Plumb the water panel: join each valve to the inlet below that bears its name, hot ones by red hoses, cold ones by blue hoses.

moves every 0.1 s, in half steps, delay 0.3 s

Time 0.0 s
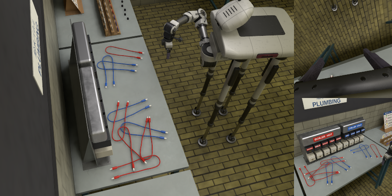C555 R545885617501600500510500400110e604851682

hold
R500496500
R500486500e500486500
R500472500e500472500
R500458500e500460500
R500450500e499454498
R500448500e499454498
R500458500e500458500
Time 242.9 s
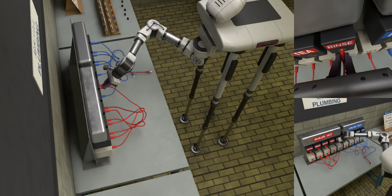C555 R440863517437576483473499596012e514821609

R452504488
R495508497500500500500
hold
hold
hold
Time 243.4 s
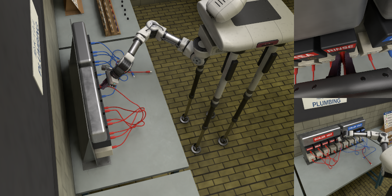C555 R439863516438577484473499596013e513821608

hold
hold
R502508499
R504508501
R506506500
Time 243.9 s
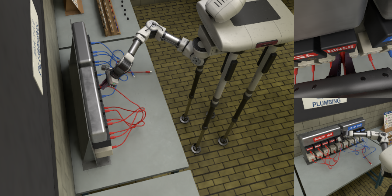C555 R439863516438577484473499596012e513821608

hold
hold
R500500500500500500500
hold
hold
hold
R500500500500500500518
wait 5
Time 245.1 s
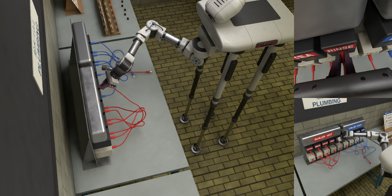C555 R439863516437576483473499596012e514821609

R509496503499500498500
R533488512499498496500
R551482521499492498500
R557482527499476498500
R552486531502460499500
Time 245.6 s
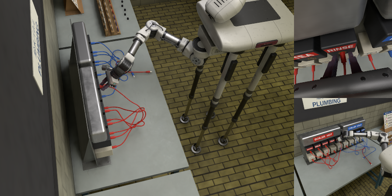C555 R442862517438577483473500596030e515820610

R551492534502448499500
R552498537499440498500
R555504545499434498500
R557510553499432498500
R561516558502430499500e552576561
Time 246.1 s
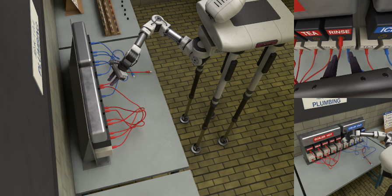C555 R454859524446577466445499584030e526824629

R561520564502430499500e545584548
R562526566501430497500
R563530570501430497500
R566534573501430497500
R565534575501430497500
